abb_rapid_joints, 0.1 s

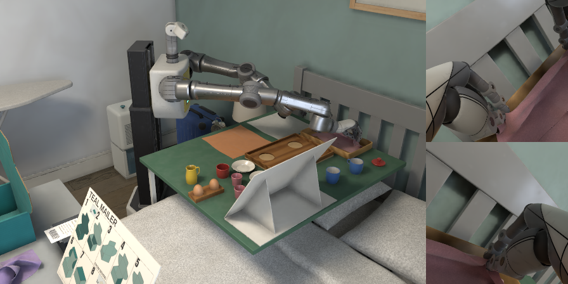R joints 92 33 -129 25 -142 -16 -79, 976 -283 51, 55 16 -82, 79 22 57, 0, tips 18 47 135, 27 54 136, 4 52 135, -11 51 132. L joints 95 -1 -103 41 47 -65 100, 861 -134 51, 39 11 -92, -88 -25 -40, 0, tips 19 -54 130, 28 -62 136, 5 -59 135, -11 -54 132. Torso joints 553. Base. Camera 449 -2114 978, -8 88 -47, 100 8 -1
T_ROB_R: MoveAbsJ [91.6,33.4,-128.5,24.7,-141.8,-16.3,-78.9], vmax, fine, tool0;
T_ROB_R: g_MoveTo 0.0;
T_ROB_R: Set_thumb [17.9,46.7,134.6];
T_ROB_R: Set_index [26.8,54.5,135.9];
T_ROB_R: Set_middle [4.0,51.6,134.7];
T_ROB_R: Set_ring [-11.2,50.7,131.5];
T_ROB_L: MoveAbsJ [95.2,-1.3,-102.7,41.0,47.1,-65.1,100.4], vmax, fine, tool0;
T_ROB_L: g_MoveTo 0.0;
T_ROB_L: Set_thumb [19.5,-54.2,130.1];
T_ROB_L: Set_index [28.1,-61.7,136.2];
T_ROB_L: Set_middle [4.9,-58.7,134.7];
T_ROB_L: Set_ring [-11.2,-54.2,131.6];
Set_torso [552.9];
Set_base [0.0,0.0,0.0];

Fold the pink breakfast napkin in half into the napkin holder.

T_ROB_R: MoveAbsJ [92.0,32.6,-131.6,25.0,-143.1,-16.2,-74.9], vmax, fine, tool0;
T_ROB_R: Set_thumb [22.8,86.4,111.7];
T_ROB_R: Set_index [17.9,29.6,122.9];
T_ROB_R: Set_middle [5.5,40.8,128.4];
T_ROB_R: Set_ring [-11.2,50.9,131.6];
T_ROB_L: MoveAbsJ [94.8,-1.4,-101.9,41.3,48.0,-64.6,99.4], vmax, fine, tool0;
T_ROB_L: Set_thumb [22.4,-79.6,114.2];
T_ROB_L: Set_index [21.0,-37.8,124.8];
T_ROB_L: Set_middle [5.3,-47.5,128.9];
Set_base [-0.1,0.0,0.0];
